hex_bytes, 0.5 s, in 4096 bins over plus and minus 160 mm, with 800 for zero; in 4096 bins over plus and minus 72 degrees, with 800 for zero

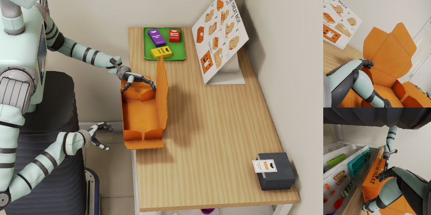R -126 1269 995, 77 64 8, 0 -12 99, 68, tips 13 1 105, 18 81 106, 3 82 105. L -22 1256 1250, 12 7 -99, -99 7 -11, 81, tips 15 25 94, 18 -103 95, 3 -105 96. Base. Camera 2190, 4 73 68, 100 -6 0

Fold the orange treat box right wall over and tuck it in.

5FF2289148078358156888028577FF7FE7BF8028017CF8017FC7F780480080080000082F7B082780184582887780F819800800800
